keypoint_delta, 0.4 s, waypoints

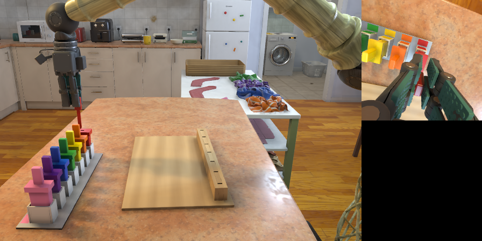R -322 262 901, 0 100 1, 0 -1 100, 11. Base. Camera 454, 0 34 94, 100 -1 0

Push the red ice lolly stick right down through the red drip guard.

R505511500501500510501500489 B500500500
